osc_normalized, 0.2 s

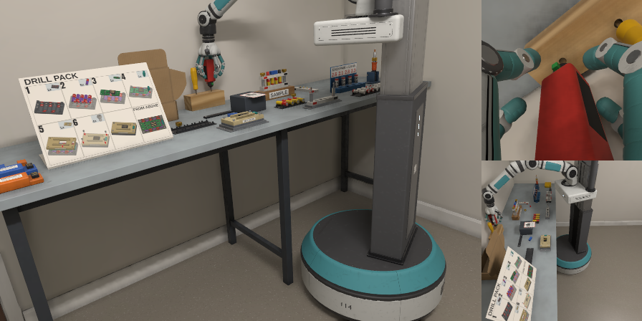R 778 35 976, 8 -3 -100, 93 -36 9, 72, tips 0 -43 147, 42 -14 146, 26 36 147, -26 35 146, -43 -14 146. Base. Camera -376 1472 1183, 54 -77 -34, -83 -55 -8

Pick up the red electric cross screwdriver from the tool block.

[0.000, 0.000, 0.000, 0.000, 0.000, 0.000, 0.21, 0.000, 0.023, 0.000, -0.019, 0.012, 0.000, -0.011, -0.016, 0.000, 0.007, -0.009, 0.000, 0.015, 0.004, 0.000, 0.000, 0.000, 0.000]
